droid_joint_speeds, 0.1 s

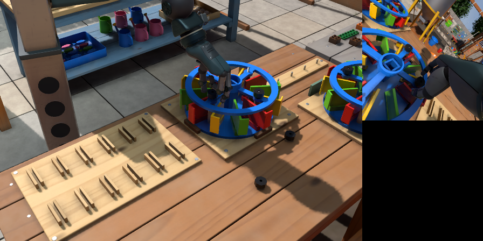R joints 64 43 118 -19 0, 298 -463 109, 0 0 -100, 44 -90 0, 30, tips 15 16 124, 15 77 125, 6 44 70. Torso joints 724. Base. Camera -53 -1188 680, 26 72 -64, 94 -34 0

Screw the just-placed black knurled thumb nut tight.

[0.00, 0.01, 0.07, -0.20, 0.00, 0.69, 0.000, 0.000, 0.000, 0.000, 0.000, 0.000, 0.000, 0.000, 0.000, 0.000, 0.000, 0.000, 0.00]
